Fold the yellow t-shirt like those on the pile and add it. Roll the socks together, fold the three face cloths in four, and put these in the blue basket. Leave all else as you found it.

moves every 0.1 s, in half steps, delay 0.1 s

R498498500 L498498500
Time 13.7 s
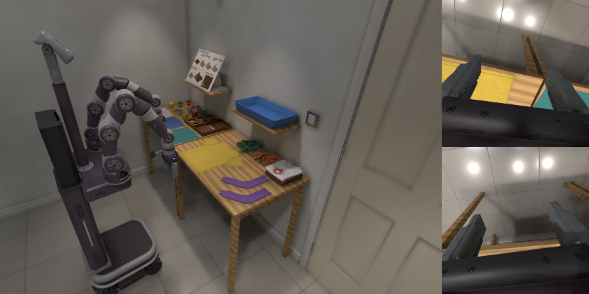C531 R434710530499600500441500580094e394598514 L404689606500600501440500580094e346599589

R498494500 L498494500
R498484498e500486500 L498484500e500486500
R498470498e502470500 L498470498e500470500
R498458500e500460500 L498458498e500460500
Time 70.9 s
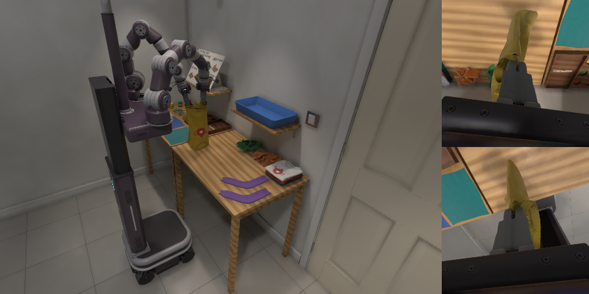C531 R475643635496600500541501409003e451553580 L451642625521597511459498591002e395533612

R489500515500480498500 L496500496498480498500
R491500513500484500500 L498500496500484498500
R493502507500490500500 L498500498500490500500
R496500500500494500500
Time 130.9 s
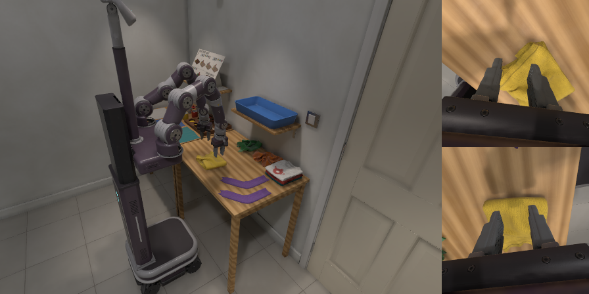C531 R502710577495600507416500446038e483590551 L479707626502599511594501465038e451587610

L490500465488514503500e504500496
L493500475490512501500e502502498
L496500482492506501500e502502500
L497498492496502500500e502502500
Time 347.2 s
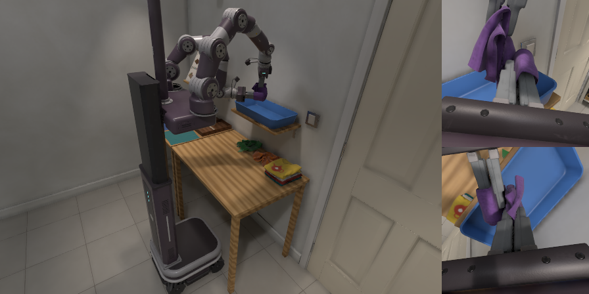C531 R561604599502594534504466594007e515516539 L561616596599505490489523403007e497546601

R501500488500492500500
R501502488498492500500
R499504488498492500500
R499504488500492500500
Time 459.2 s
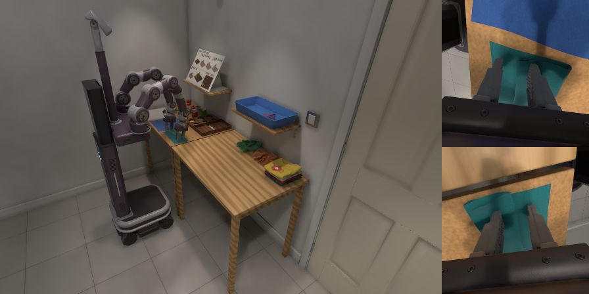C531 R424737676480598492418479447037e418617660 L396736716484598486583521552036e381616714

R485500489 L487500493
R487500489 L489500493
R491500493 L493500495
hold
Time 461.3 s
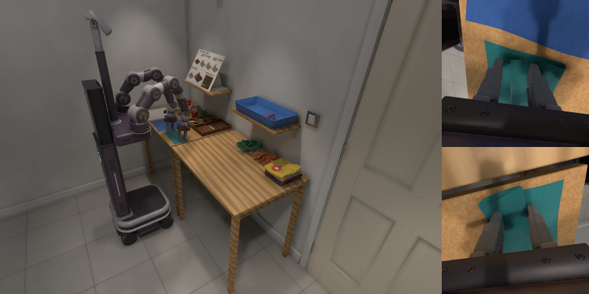C531 R428738679481598491418479447037e419619661 L398737718484598486583521552036e381617714

hold
L498502498
L498502498
R498502498
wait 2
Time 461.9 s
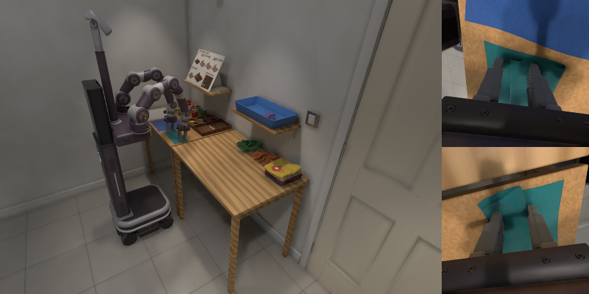C531 R428738679481598491417479447037e419619662 L398737717485598486583520552036e382618714

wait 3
R495502494 L496502496
R489502491 L493502495
R485500489 L489500493
R485500487 L487500493
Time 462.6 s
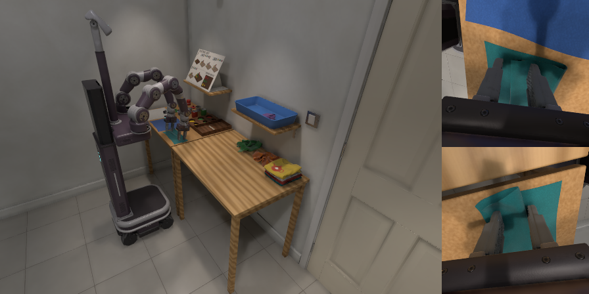C531 R427738679481598491417480447037e418619661 L397737717485598486583520552036e381617714

R485500487 L487500493
R485500487 L487500493
R485500489 L489498493
R485498489 L489500493
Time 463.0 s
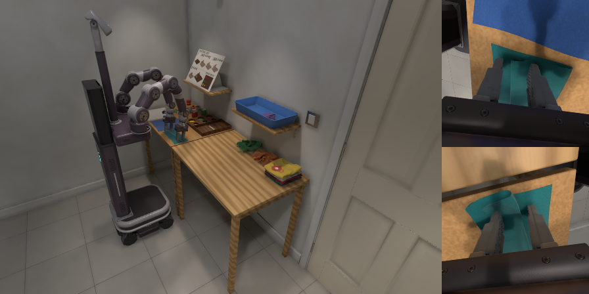C531 R424738676481598491417479448037e417618661 L395737716485598486583520552036e381617714

R483498488 L489500493
R485500487 L489498493
R489500491 L491500495
hold
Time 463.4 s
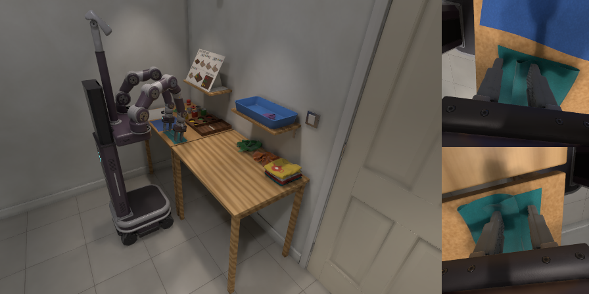C531 R421738674481598491417479447037e416617661 L393737715485598486583521552036e380616713

hold
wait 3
R496500498 L496500498
R491500495 L491500495
R487500491 L487500493
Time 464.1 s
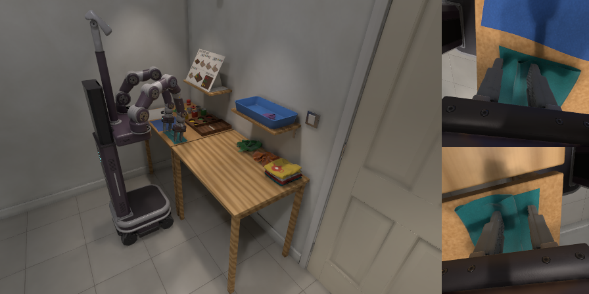C531 R421738674481598491417479448037e416616661 L393737715485598486583521552036e380616713

R485500489 L487498493
R487500489 L487498493
R487500489 L487500491
R487498489 L487500491
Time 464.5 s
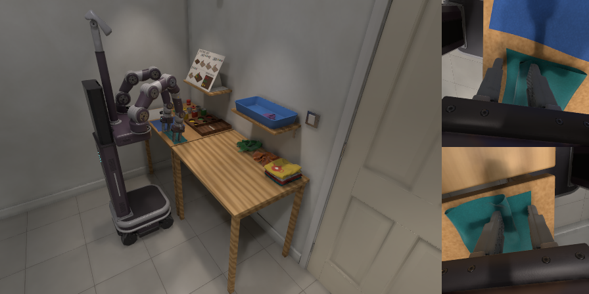C531 R418738672481598491417479448037e415616660 L390737713484598486583521552036e379615713

R487498489 L489498493
R487500489 L487498493
R487500489 L487500493
R485500489 L487500493
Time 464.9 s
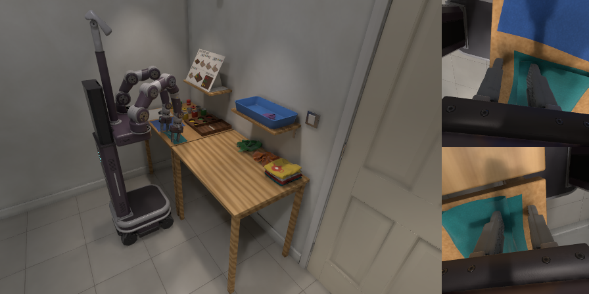C531 R415738670481598491417479448037e414615660 L388737712484598486583521552036e379615712

R485500489 L487498493
R485500489 L487498493
R487498489 L487500493
R487498489 L489500493
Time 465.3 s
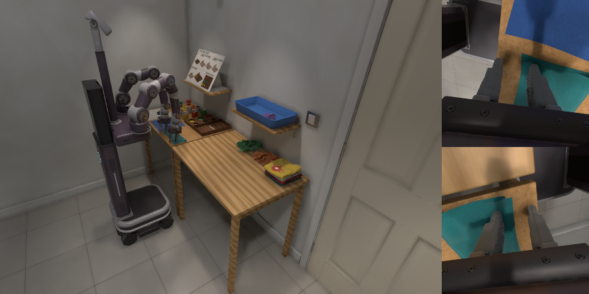C531 R412738668481598491417479447037e413614660 L385737711485598486583521552036e378614712

R487500491 L489498491
R489500491 L489498493
hold
hold
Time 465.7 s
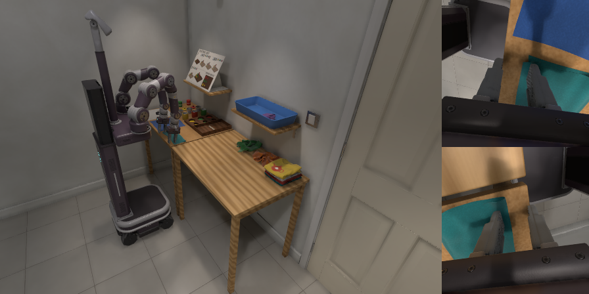C531 R410738666481598491418479447037e412614660 L383737709485598486583521552036e378614711

R498500500 L498500498
hold
R498498498 L498498498500500502500
R493498495500502502500 L493496495
R489498493 L489496491498498502500
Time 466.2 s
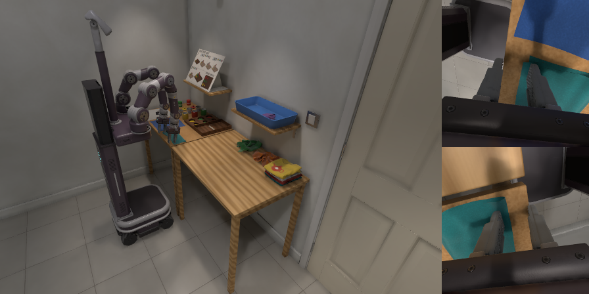C531 R410738666481598491417479448037e412614660 L383737709484598486583521552036e378614711

R485494487500500504500 L483492488498498502500
R480490486 L481488488498500504500
R480484486498500504500 L481486488
R483480488 L485482489
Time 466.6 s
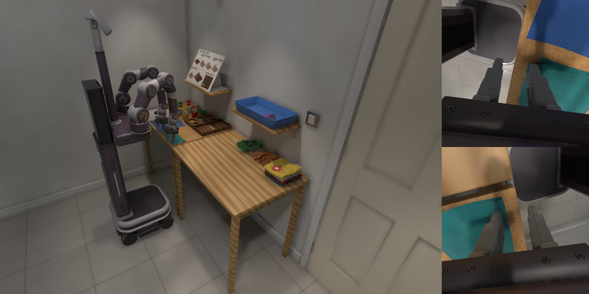C531 R407736664479597491418477448037e411612658 L380735707482597485582524552036e377612710

R485478491 L487478491
R489478493 L491476495
R494482497 L496480496
R498488498 L498486498
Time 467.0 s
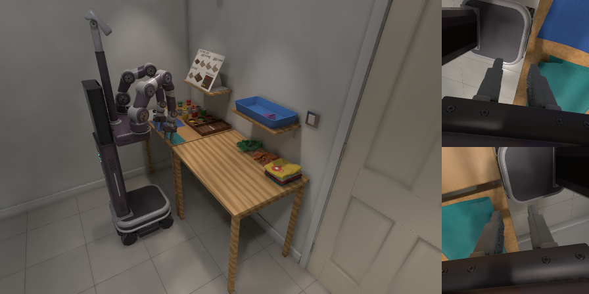C531 R404732662478597491418476448037e409608656 L377731706482597485582524553036e374608709

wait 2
R498498500
hold
R502498500500500500503 L502498500500500500503
R513498507502500498500 L511498507500500498500
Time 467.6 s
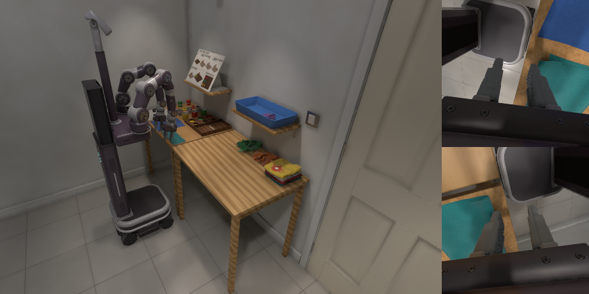C531 R404731662477597490418476448037e408607656 L377730706481597485582524552036e373607708

R526498516504500496504 L526500516502500496510
R541500526505500491500 L543500526503500492500
R554500535507500489504 L556500533505500489506
R556498539507500489500 L558500534507500487500
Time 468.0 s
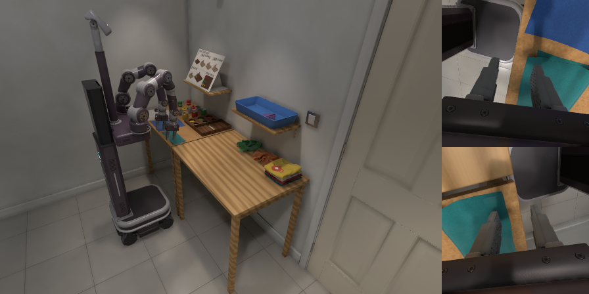C531 R410731666481598493417480448044e410607656 L383730709484598485582521553046e374607710

R554498535507500489504 L556500533507500487506
R550500533509500489500 L553500531505500487500
R548506533509500489500 L551506529507500489500
R543522532505500487500 L547522527509500489500
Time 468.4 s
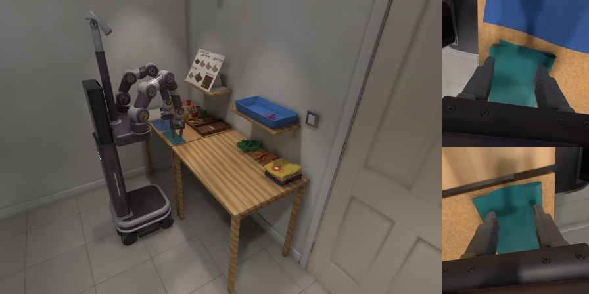C531 R422731674488599498416489447052e413609656 L395730717493599489584512553058e375609712

R537534526503500488500 L538534522509500491500
R520532514 L521532512
R504522502 L504524502
R498510498
